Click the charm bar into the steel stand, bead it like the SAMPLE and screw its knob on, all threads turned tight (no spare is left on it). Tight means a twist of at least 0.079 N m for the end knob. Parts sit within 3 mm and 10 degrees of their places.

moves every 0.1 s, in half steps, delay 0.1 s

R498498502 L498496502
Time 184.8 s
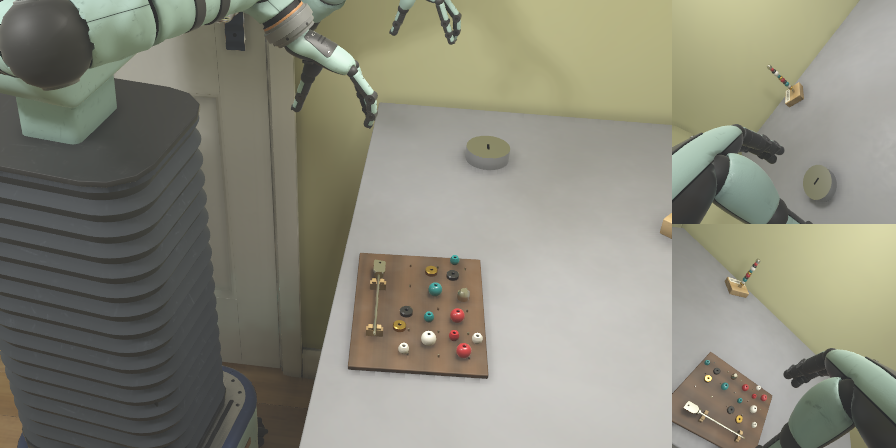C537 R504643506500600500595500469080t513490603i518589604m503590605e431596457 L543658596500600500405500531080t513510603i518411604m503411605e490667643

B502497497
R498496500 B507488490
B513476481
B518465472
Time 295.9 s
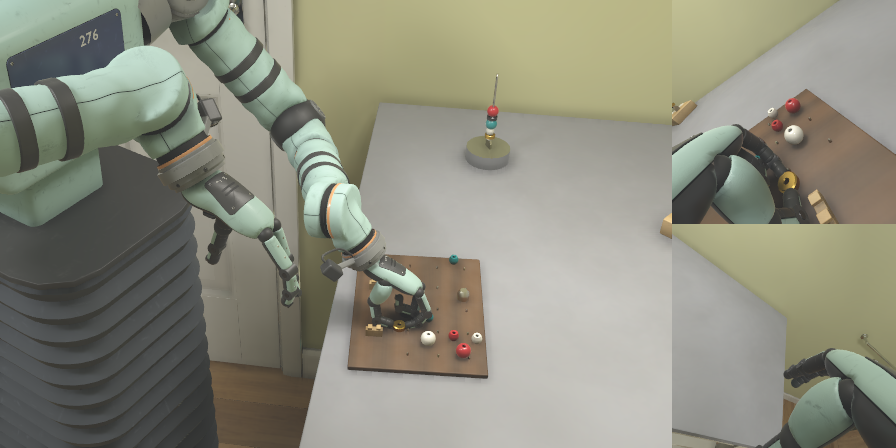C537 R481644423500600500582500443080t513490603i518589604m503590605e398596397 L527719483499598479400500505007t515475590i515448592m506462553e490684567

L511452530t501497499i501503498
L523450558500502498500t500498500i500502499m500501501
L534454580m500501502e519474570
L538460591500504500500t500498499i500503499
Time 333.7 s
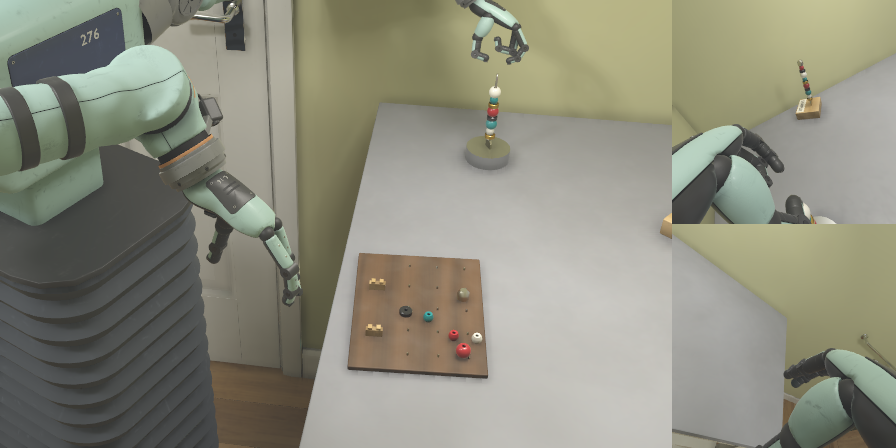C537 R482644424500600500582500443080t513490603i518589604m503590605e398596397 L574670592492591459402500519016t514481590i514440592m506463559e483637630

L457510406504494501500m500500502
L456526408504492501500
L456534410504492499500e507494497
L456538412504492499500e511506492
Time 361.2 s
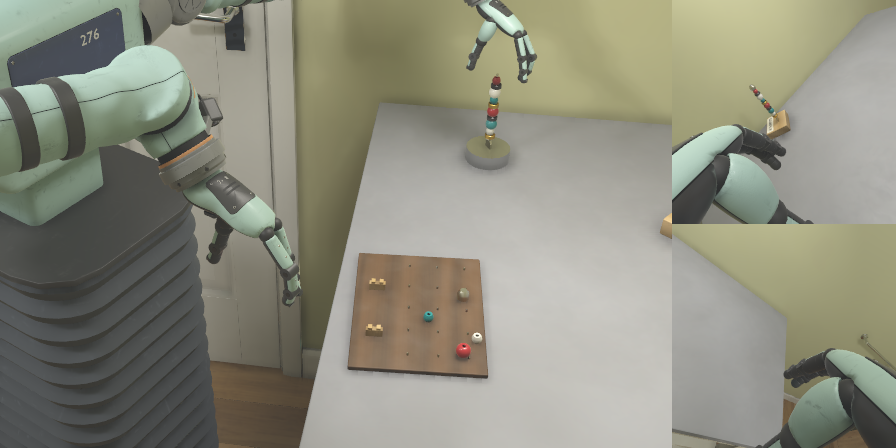C537 R482644424500600500582500443080t513490603i518589604m503590605e398596397 L574668582490598482412500548080t513509604i519412605m505415606e490641624

hold
L493504481500502498500t500492501i500503500m500505500
L489514458502506498500t500486501i500508500m500511500
L484526435503512496500t500485501i500509500m500511500
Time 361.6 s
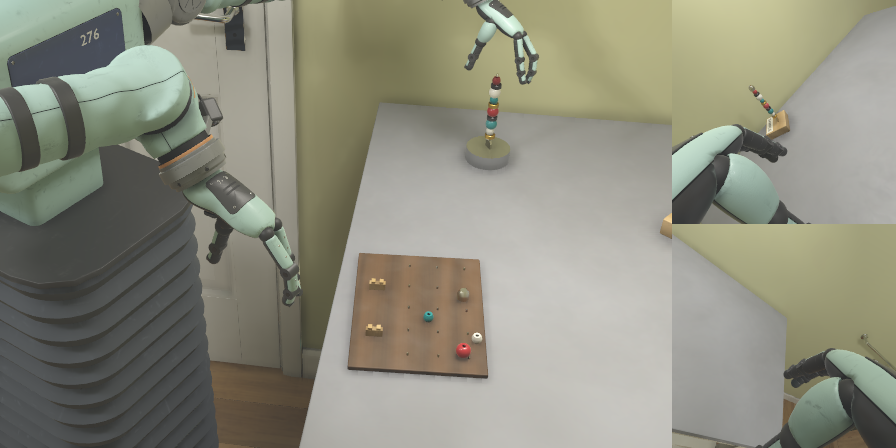C537 R482644424500600500582500443080t513490603i518589604m503590605e398596397 L573669580490598482413500549078t513506604i520417606m505413605e491642623

L479534416505514495500t500488500m500511500e512534478
L477538407505516495500t500488500i500507499m500512500
L477538405503516494500t500487500i500509500m500512500
L477540405503516494500t500489500i500510500m500512500
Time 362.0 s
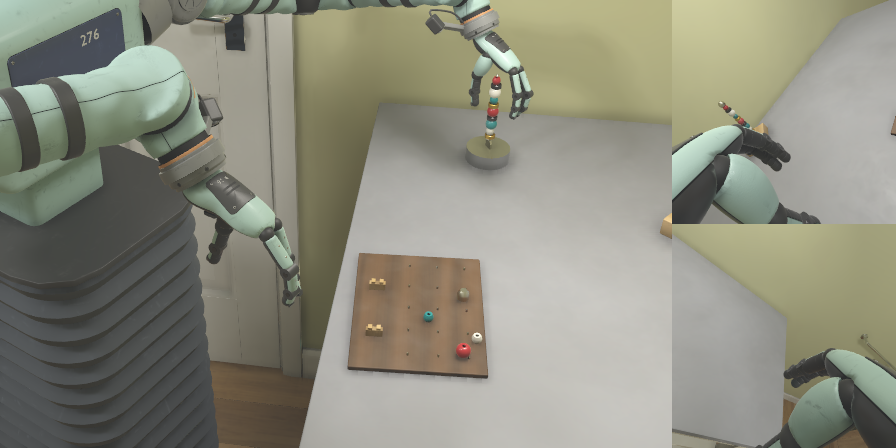C537 R482644423500600500582500443080t513490603i518589604m503590605e398596397 L569678561492599487419501559049t513490605i520427606m505428606e494649617

L477540405505518495500t500496500i500511500m500511500
L477540405505518495500t500497500i500505500m500506500
L477538405503516494500t500498500i500506500m500504500e519542444
L477538405503516494500t500496499i500502499m500502499e518544440
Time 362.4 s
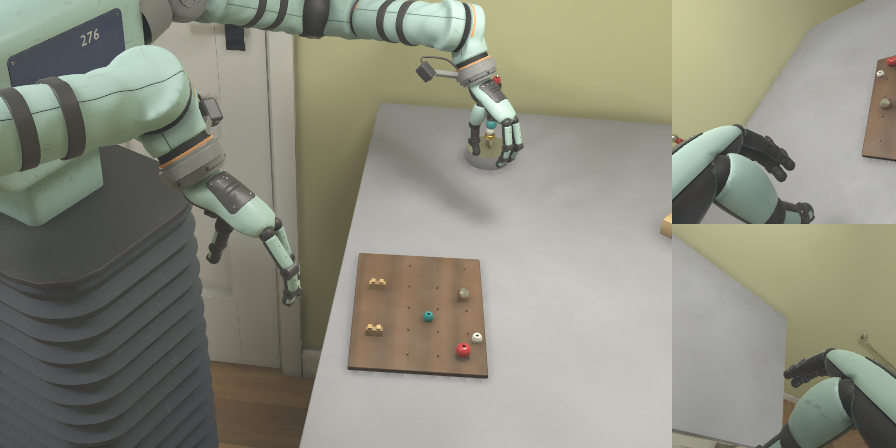C537 R482644424500600500582500443080t513490603i518589604m503590605e398596397 L565688540494600492428501569031t513483605i520438606m505440606e498657607

L475540405505516495500t500499500i500503500m500501500e518538436
L475540405505516495500e517536434
L477538405505516495500
L479540407503516494500
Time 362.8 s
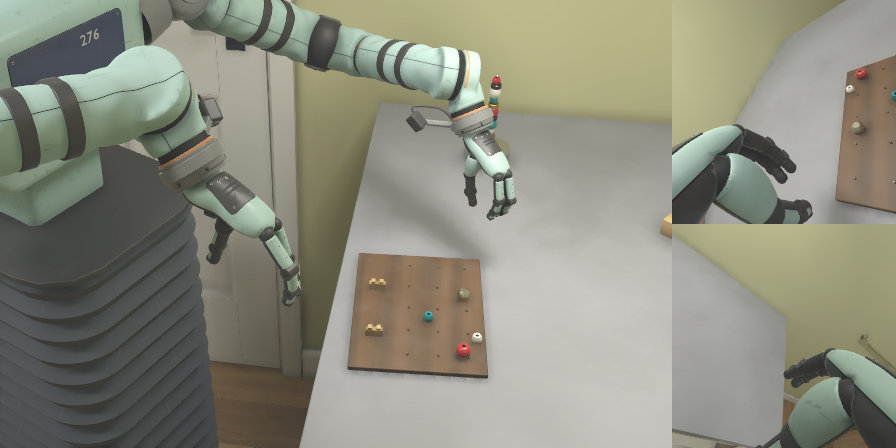C537 R482644423500600500582500443080t513490603i518589604m503590605e398596397 L560698519497600497437501577027t513481605i520441606m505441605e502665593

L480536414503516494500
L483526432503512496500t500499500
L487516455503508496500
L491508478500504498500
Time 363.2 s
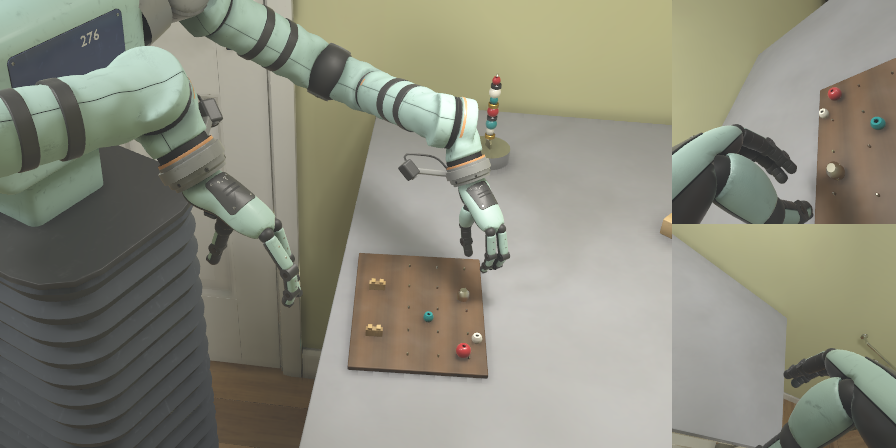C537 R482644423500600500582500443080t513490603i518589604m503590605e398596397 L557705503499600500445500583027t513481605i519441606m505441606e503669582

hold
hold
hold
hold
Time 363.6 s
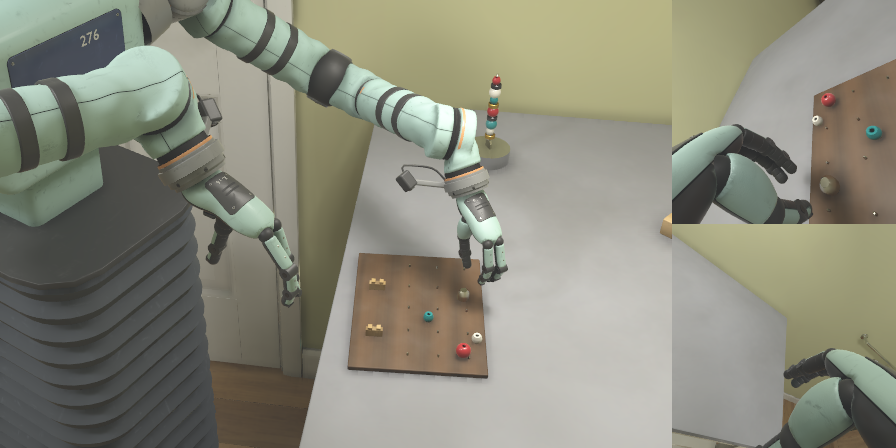C537 R482644423500600500582500443080t513490603i518589604m503590605e398596397 L556706500500600500446500584027t513480605i519441606m505441606e503670580

hold
L500498502
hold
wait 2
L488506496
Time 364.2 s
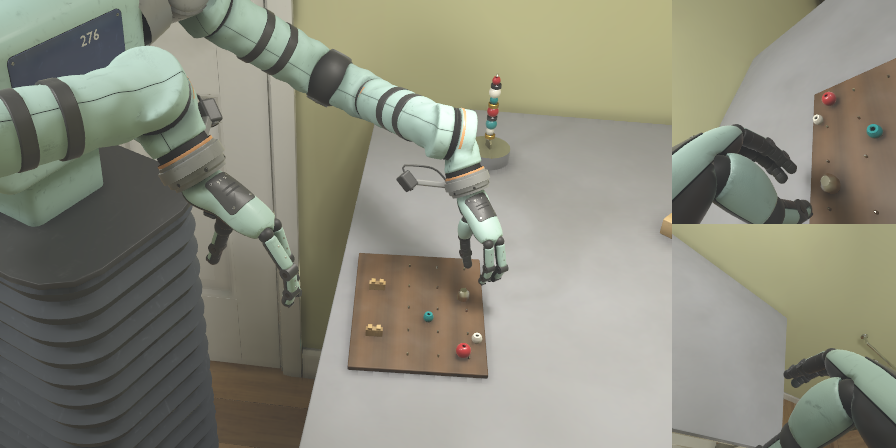C537 R482644423500600500582500443080t513490603i518589604m503590605e398596397 L556707500500600500446500584027t513480605i519441606m505441606e503670580

L479516491
L478522488
L480526489500502500500
L485526493
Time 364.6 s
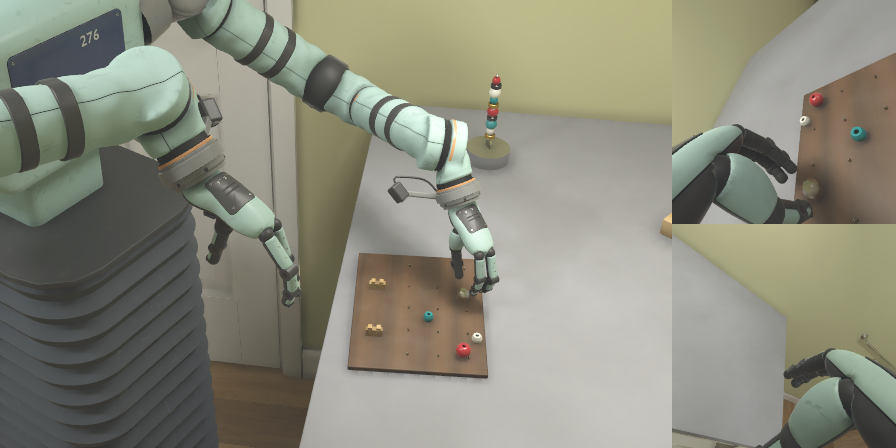C537 R482644423500600500582500443080t513490603i518589604m503590605e398596397 L552712498500600500447500585026t513480605i519441606m505441606e501673579

L492520499
L496510499
hold
hold
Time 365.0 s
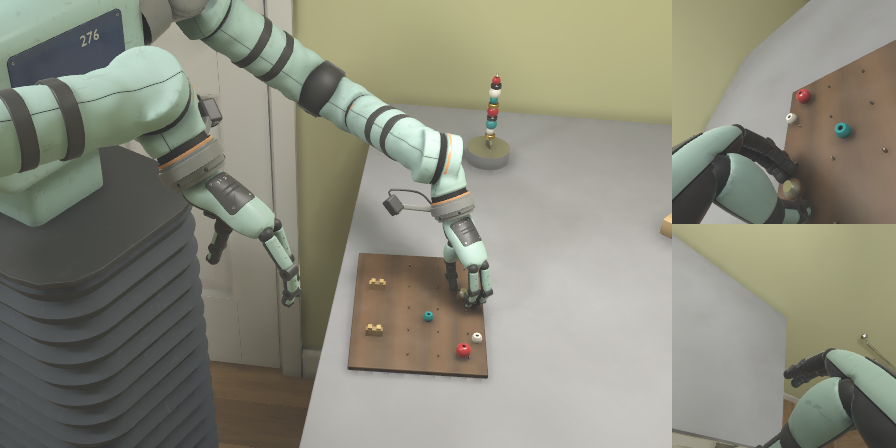C537 R482644423500600500582500443080t513490603i518589604m503590605e398596397 L551715497500600500447500585026t513480605i519441606m505441606e500674579

hold
Lt500495500i501507500m500506500
hold
Lt500495500i500507500m500506500
Lt500495500i500507500m500506500
Lt500495500i500507500m500506500
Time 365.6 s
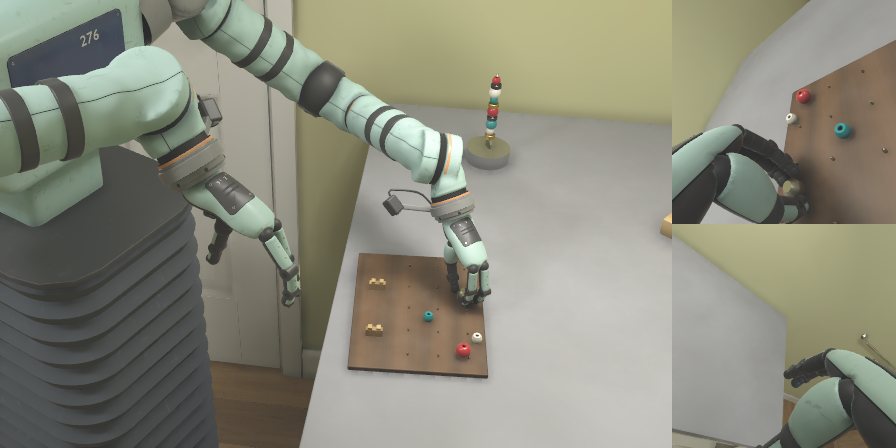C537 R482644423500600500582500443080t513490603i518589604m503590605e398596397 L551715497500600500447500585016t513476605i520447606m505446606e500674579

Lt500500499i500508499m500501499
Lt500496498i499503498m500502498
Lt501490497i499503498m500504498
hold
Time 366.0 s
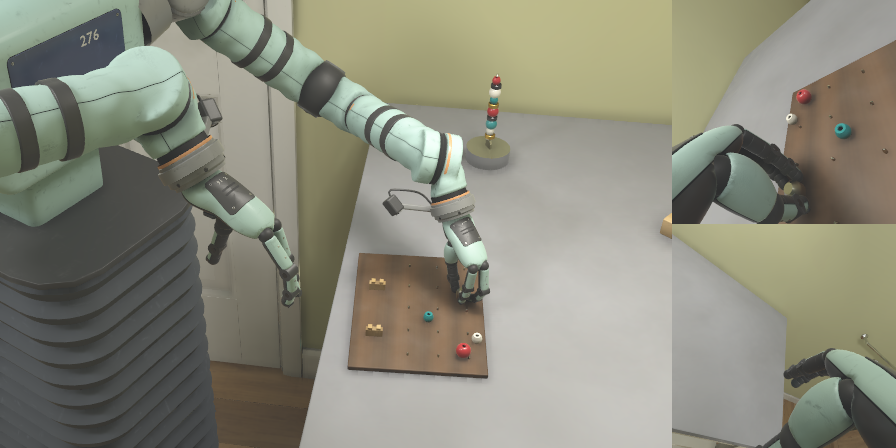C537 R482644423500600500582500443080t513490603i518589604m503590605e398596397 L551715497500600500447500585012t512476604i521453606m505449605e500674579

Li499503499
L498486502t501492498
L500468502
L503454517500492500500
